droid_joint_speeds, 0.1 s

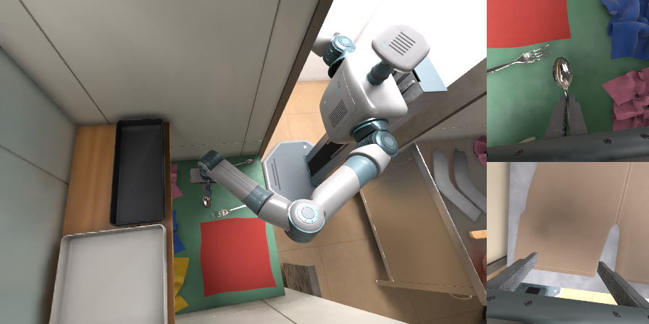R joints 93 51 -83 125 96 -96 74, 492 -240 929, 0 0 -100, 0 -100 0, 128. L joints 100 36 -108 88 94 -74 140, 701 240 862, 10 0 -99, 99 0 10, 6. Torso joints 617. Base. Camera 697 551 1850, -16 -38 -91, -98 14 12

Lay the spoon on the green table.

[0.00, 0.00, 0.00, 0.00, 0.00, 0.00, 0.00, 0.00, 0.00, 0.00, 0.00, 0.00, 0.00, 0.00, 0.00, 0.96, 0.000, 0.000, 0.000, 0.00]
